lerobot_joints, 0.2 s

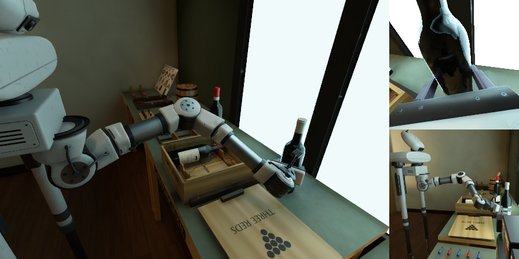R joints -18 102 119 85 149 85 -117, 961 -73 117, 81 51 -28, 54 -84 1, 74. Torso joints 553. Base. Camera 376 -508 576, 34 83 -44, 92 -38 1
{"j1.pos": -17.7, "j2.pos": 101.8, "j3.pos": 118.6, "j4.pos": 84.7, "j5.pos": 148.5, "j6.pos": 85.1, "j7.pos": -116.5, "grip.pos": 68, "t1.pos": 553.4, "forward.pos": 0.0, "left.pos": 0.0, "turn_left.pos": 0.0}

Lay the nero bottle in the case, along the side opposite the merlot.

{"j1.pos": -18.0, "j2.pos": 102.3, "j3.pos": 118.1, "j4.pos": 85.1, "j5.pos": 147.8, "j6.pos": 85.2, "j7.pos": -115.9, "grip.pos": 59, "t1.pos": 553.5, "forward.pos": 0.0, "left.pos": 0.0, "turn_left.pos": 0.0}
